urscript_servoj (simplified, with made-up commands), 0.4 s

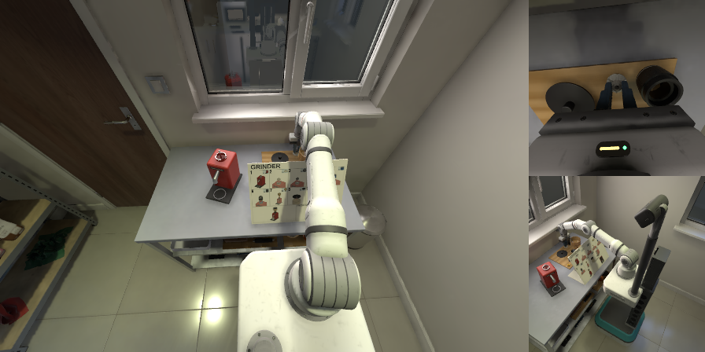R joints 8 74 47 0 59 -7, 786 -96 841, 0 0 -100, 0 -100 0, 17. Torso joints 575. Base. Camera 0 146 1600, 62 -3 -79, -5 -100 0
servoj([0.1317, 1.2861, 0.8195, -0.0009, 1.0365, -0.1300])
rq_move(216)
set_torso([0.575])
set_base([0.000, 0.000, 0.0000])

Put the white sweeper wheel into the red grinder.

servoj([0.0970, 1.1030, 0.9682, -0.0010, 1.0710, -0.0953])
rq_move(229)
set_base([0.000, 0.000, 0.0001])
